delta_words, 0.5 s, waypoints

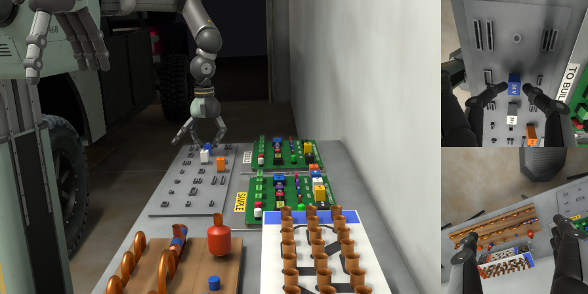R -251 74 788, 0 100 0, 37 0 93, 126, tips 0 -75 145, 23 74 147, 0 74 147, -23 74 147. L -63 398 1477, 0 100 0, 99 0 -12, 25, tips 0 23 144, 23 -102 129, 0 -19 147, -23 -102 129. Base. Camera 448, -2 27 96, 100 6 0

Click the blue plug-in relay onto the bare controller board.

R right 0t500500500i500500500m500500500r500500500 L down 2 near 1 tipaway 0 close 22t500490498i500501501m500515495r500502502 B500500500
